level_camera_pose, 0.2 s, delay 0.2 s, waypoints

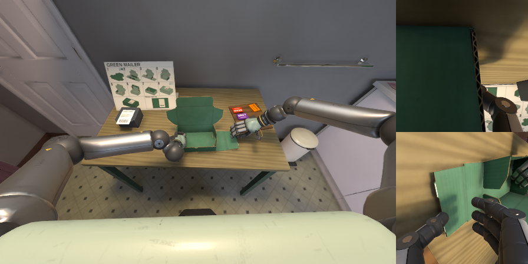R 212 611 434, -68 74 1, -74 -68 -3, 36, tips 0 -30 146, 23 23 147, 0 23 147, -23 23 147. L -117 623 424, -10 65 75, -99 -9 -5, 3, tips 0 11 143, 23 -11 146, 0 -10 146, -23 -8 145. Base. Camera 1459, 0 80 59, 100 0 0
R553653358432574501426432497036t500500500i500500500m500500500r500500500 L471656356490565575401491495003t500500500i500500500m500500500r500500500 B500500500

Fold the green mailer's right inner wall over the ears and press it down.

R545644358415551509448414498028t500508499i500500499r500501500 L471656356491565576400492495000t500477487i500512496m500514494r500509496
